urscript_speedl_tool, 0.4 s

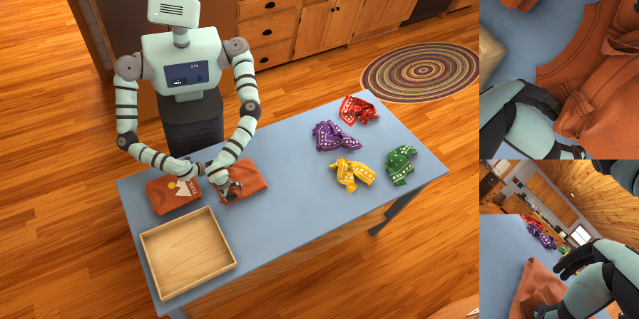R -34 1205 786, 52 82 25, 78 -57 25, 45, tips 13 10 104, 18 68 105, 3 68 105. L 24 1203 663, 76 59 28, 47 -79 40, 46, tips 13 -10 104, 18 -68 105, 3 -68 105. Base. Camera 2098, 2 82 57, 100 -3 0

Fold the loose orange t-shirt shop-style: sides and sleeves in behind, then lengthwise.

speedl(in_tool([0.001, 0.002, -0.004, 0.00, 0.00, 0.00]), a=5) # right
rq_move(111) # right
set_thumb([0.000, 0.000, 0.000]) # right
set_index([0.000, 0.000, 0.000]) # right
set_middle([0.000, 0.000, 0.000]) # right
speedl(in_tool([-0.001, 0.002, -0.004, 0.00, 0.00, 0.00]), a=5) # left
rq_move(111) # left
set_thumb([0.000, 0.000, 0.000]) # left
set_index([0.000, 0.000, 0.000]) # left
set_middle([0.000, 0.000, 0.000]) # left
set_base([0.000, 0.000, 0.000])
